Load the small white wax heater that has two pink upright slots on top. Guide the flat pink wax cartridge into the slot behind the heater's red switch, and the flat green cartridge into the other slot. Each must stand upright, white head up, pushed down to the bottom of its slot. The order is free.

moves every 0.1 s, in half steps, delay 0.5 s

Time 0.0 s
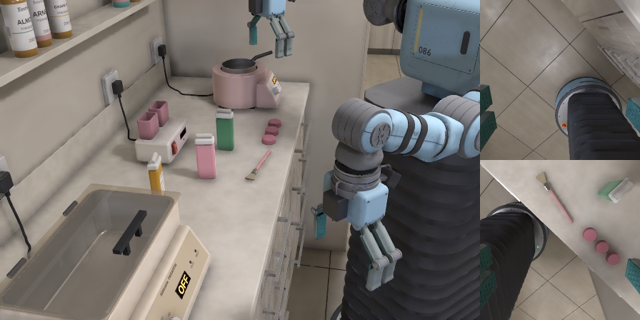C530 R514591539500600500446500584120e552515582 L537629385500600500446500584120e586588416

hold
R498500501500498500500
R489502504496492501500
R469504509491484505500
R450508520486474510500
R435518528485466513500
R426530537486462517500
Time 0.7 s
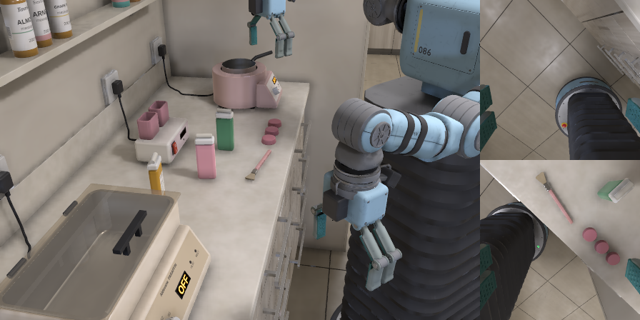C530 R514591539500600500446500584120e552515582 L537629385500600500446500584120e586588416

R420544545485460519500
R424562546487460519500
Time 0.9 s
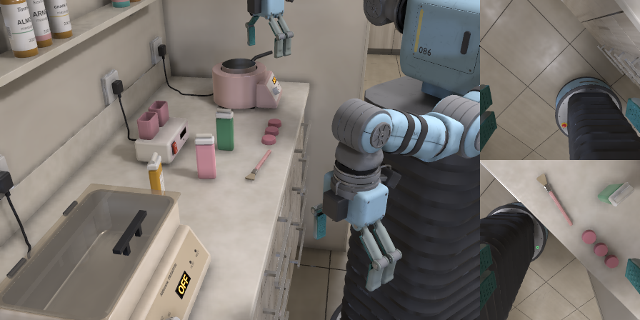C530 R511592540499600497441502581120e551518585 L537629385500600500446500584120e586588416

R432584546491460517500
R448598541496462514500
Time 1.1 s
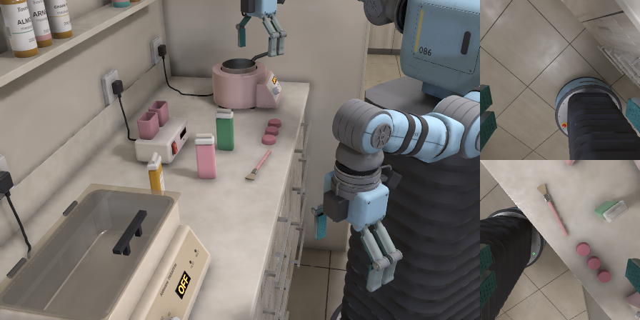C530 R505593543496599490431505573120e549526591 L537629385500600500446500584120e586588416

R464604532499466511500e492626502
R479602519500472506500
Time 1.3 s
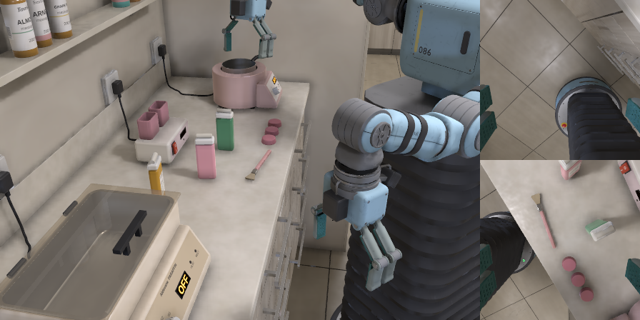C530 R496598547492598482421505561120e546539597 L537629385500600500446500584120e586588416

R490590507499478504500
R499572502501482502500
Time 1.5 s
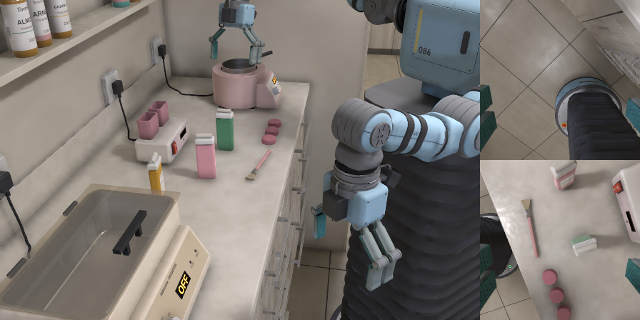C530 R489607553490596475412503548120e544554601 L537629385500600500446500584120e586588416

R502546499502488501500
R502518499
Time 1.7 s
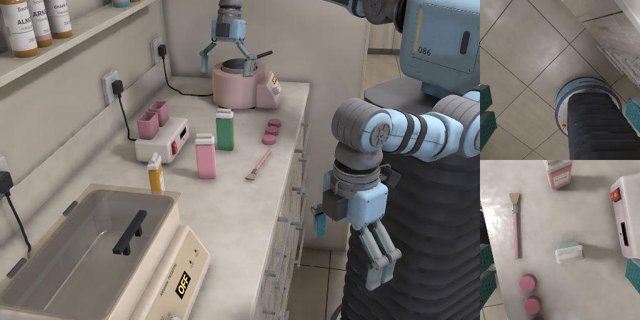C530 R485618556491595471406501535120e543567601 L537629385500600500446500584120e586588416

hold
hold
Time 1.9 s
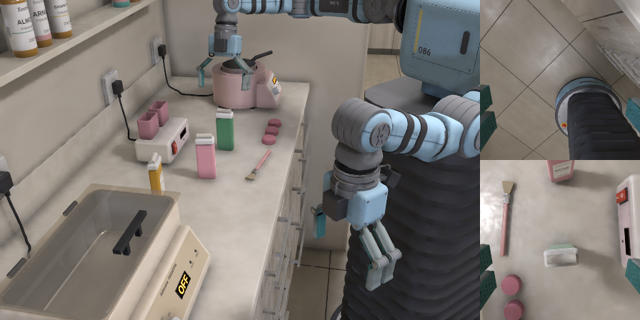C530 R483628557493595469404501526120e543578599 L537629385500600500446500584120e586588416

hold
hold
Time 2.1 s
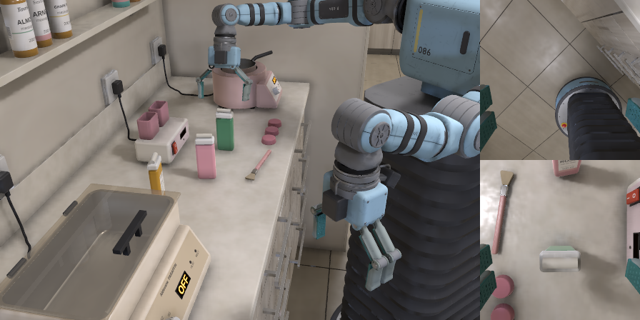C530 R484634557494595469402501521120e543583598 L537629385500600500446500584120e586588416

R499522498492500502460
R499546498482500503500
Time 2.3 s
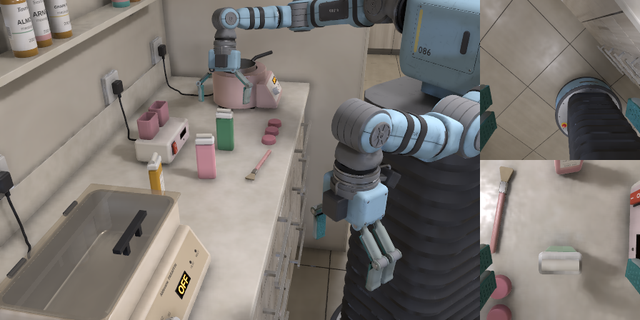C530 R484634557494595469402500521120e543584598 L537629385500600500446500584120e586588416

R499554498478500505500
R498552501477500507500
R498544501481502506500
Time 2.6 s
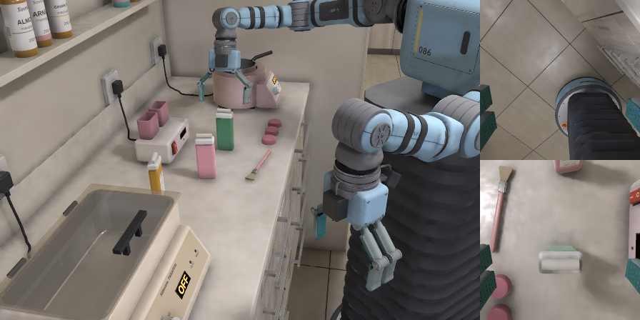C530 R484634557494595470402500521120e543584598 L537629385500600500446500584120e586588416

R500534500489502504500
R500518500494500502500
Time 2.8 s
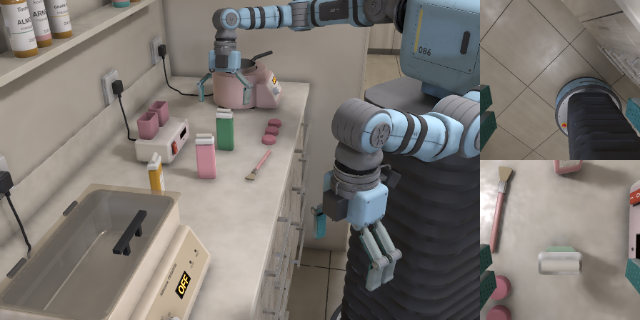C530 R484637557493594466402500521112e544584599 L537629385500600500446500584120e586588416

R500506500
hold
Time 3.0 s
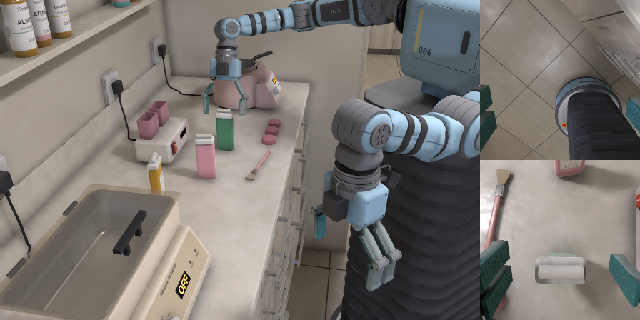C530 R484643557492590458402501521080e546585600 L537629385500600500446500584120e586588416

R502500499500500500460
R500500500500500500460
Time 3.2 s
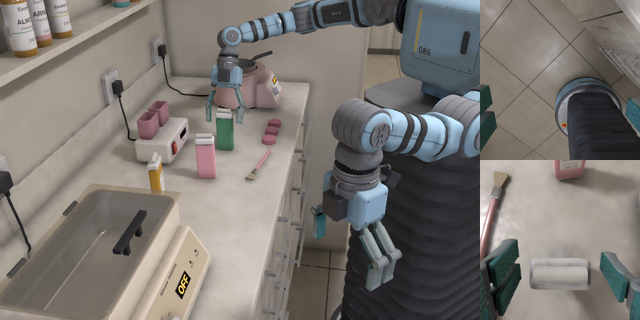C530 R483648557490587452402500521080e547587600 L537629385500600500446500584120e586588416

R500500500500500500460
R500500500500502500460
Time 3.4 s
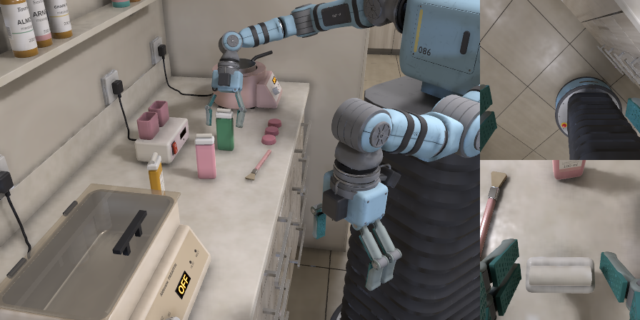C530 R483649557490586451402500521080e547588600 L537629385500600500446500584120e586588416

R500500500500502500460
R500498500502500499490
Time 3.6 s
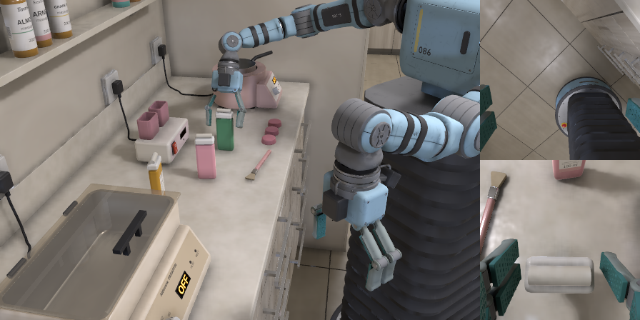C530 R483649557490586451402500521080e547588600 L537629385500600500446500584120e586588416

R500498500500498500490
R500500500500500500490
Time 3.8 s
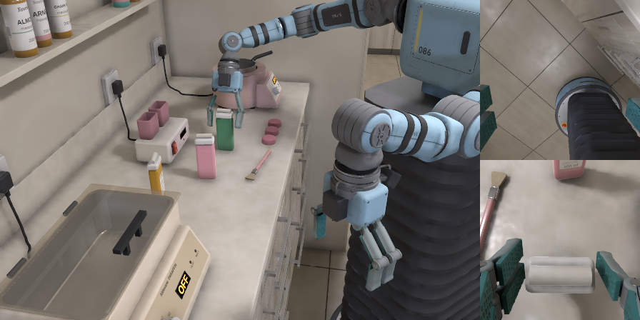C530 R483649557490586451402500521055e547589599 L537629385500600500446500584120e586588416

hold
hold
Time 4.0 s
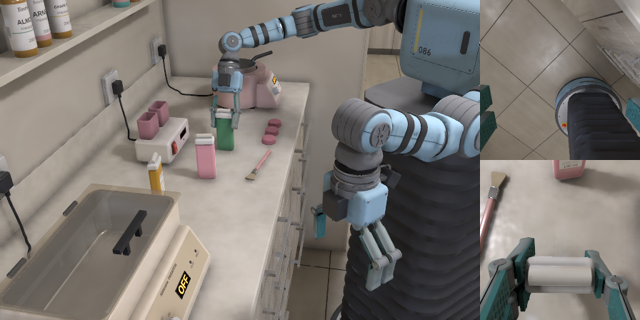C530 R483649557489586451402500522049e547588600 L537629385500600500446500584120e586588416

hold
hold
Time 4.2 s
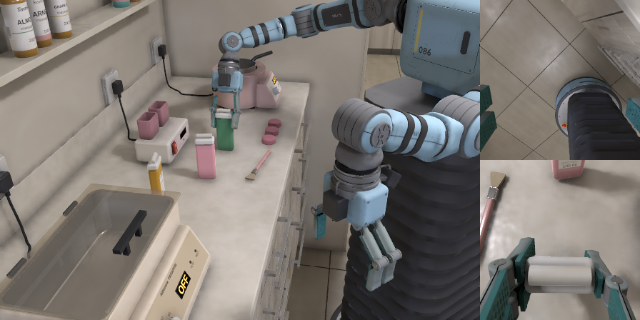C530 R483649557490587451402500521049e547588599 L537629385500600500446500584120e586588416

R487478504500506500500
R469456507500514500500
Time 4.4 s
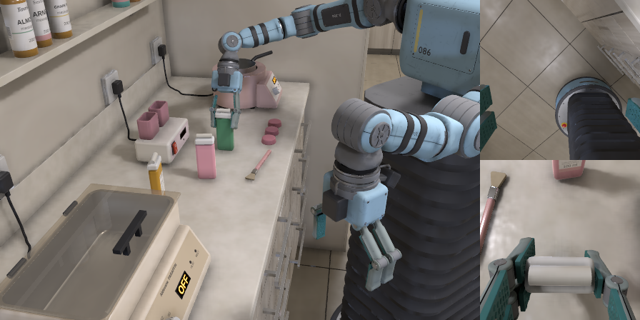C530 R483649557490587451402500522049e547588599 L537629385500600500446500584120e586588416

R459444508500524500500
R457444509501532502500
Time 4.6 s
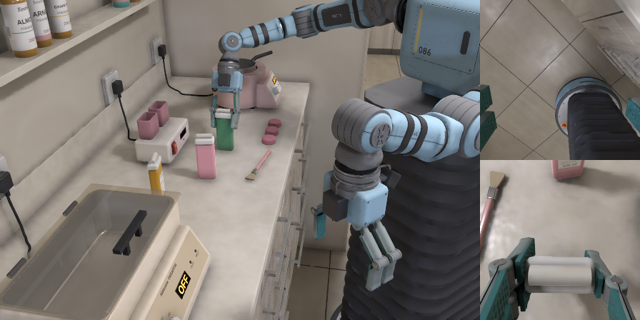C530 R483649557489587451402500522049e547588599 L537629385500600500446500584120e586588416

R459446508501536502500
R465452509498538501500
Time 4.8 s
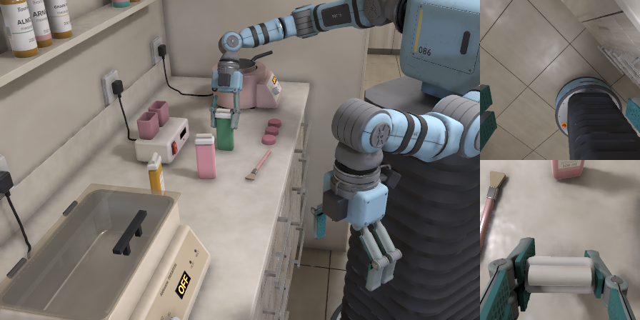C530 R482648557489587451403500523049e546588599 L537629385500600500446500584120e586588416

R465454509498538501500
R465458509501536502500
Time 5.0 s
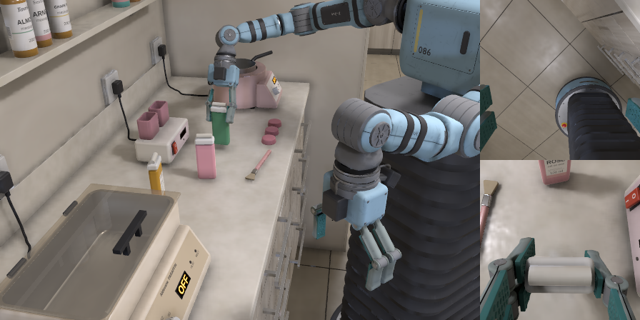C530 R478642558485587453405501531049e545586599 L537629385500600500446500584120e586588416

R465458509501538502500
R466460506501538502500
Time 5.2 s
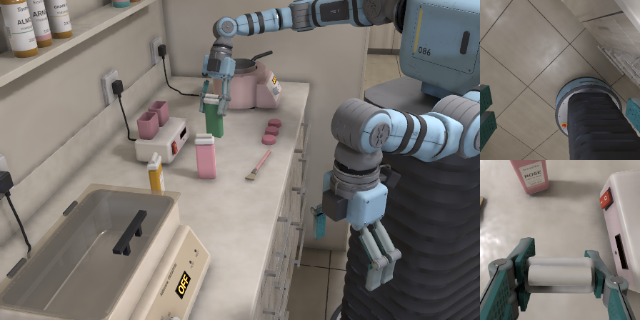C530 R473636559479587456410500544049e544582599 L537629385500600500446500584120e586588416

R466462506498538501500
R467462508498538501500
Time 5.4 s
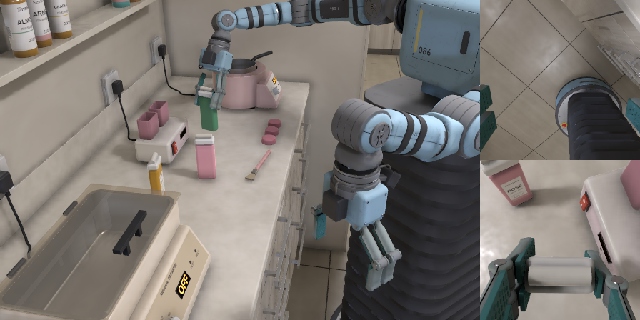C530 R470631560473587459417501556049e544579600 L537629385500600500446500584120e586588416

R467462508501538502500
R467464508501538502500
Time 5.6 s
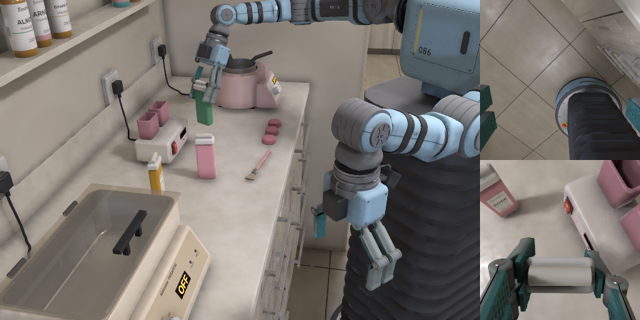C530 R466627561467587464426500567049e543579599 L537629385500600500446500584120e586588416

R466464506501538502500
R464464507501538502500
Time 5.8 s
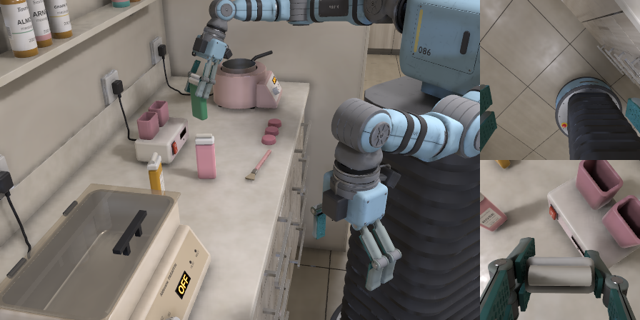C530 R462623562462587468436501577049e541581598 L537629385500600500446500584120e586588416

R463464509502538501500
R461464510502538501500
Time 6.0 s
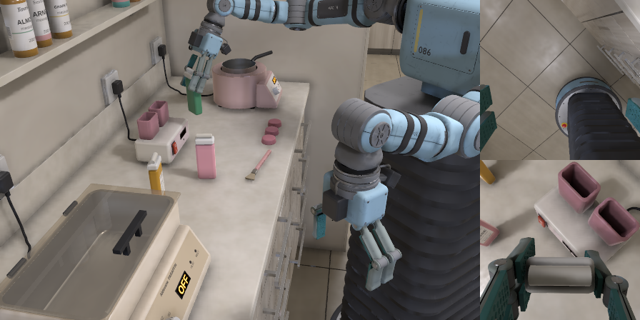C530 R459619563458587474448501585049e539583595 L537629385500600500446500584120e586588416

R459464508502540501500
R457466509501540502500
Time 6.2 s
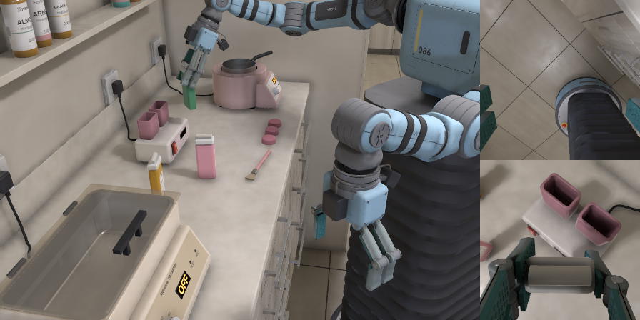C530 R455615564455587479460501592049e536586591 L537629385500600500446500584120e586588416

R451470511501538504500
R447478512503536503500
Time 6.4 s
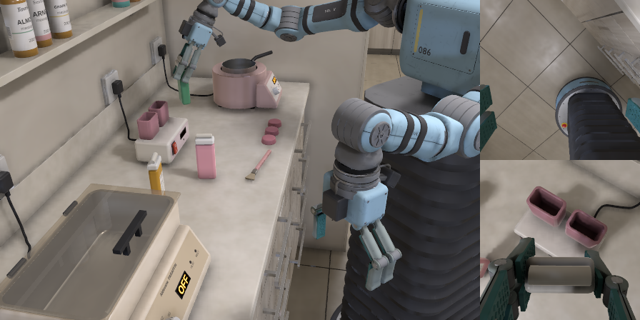C530 R452611565453587486473501596049e532588585 L537629385500600500446500584120e586588416

R449504511504534501500
R457530509503528503500
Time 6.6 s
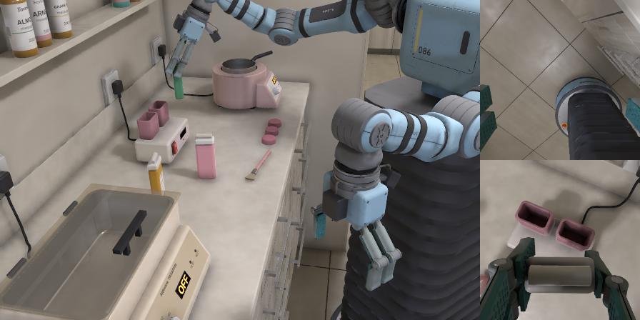C530 R447607567452587493488501599049e527587577 L537629385500600500446500584120e586588416

R473542506503516503500
R489542504
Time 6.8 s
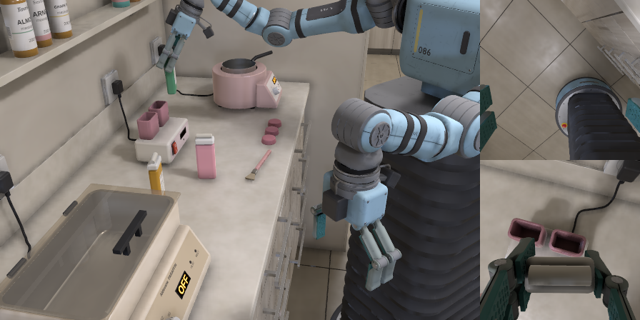C530 R442604568451587499501502600049e522584570 L537629385500600500446500584120e586588416

R498528501
hold
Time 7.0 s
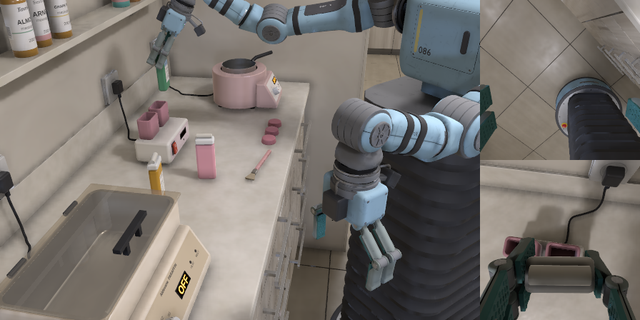C530 R436604569452588506514501599049e518579562 L537629385500600500446500584120e586588416

R502500499500500500500
hold
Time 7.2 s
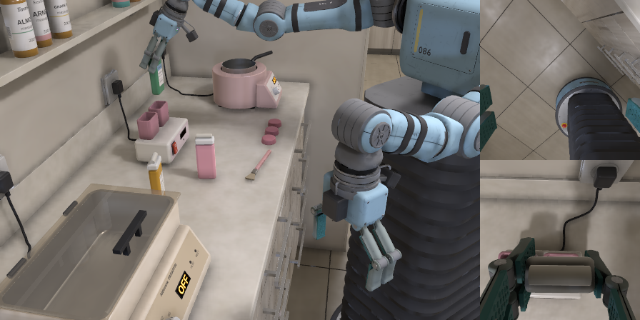C530 R433609570452587510521501598049e518578559 L537629385500600500446500584120e586588416

hold
R501508498
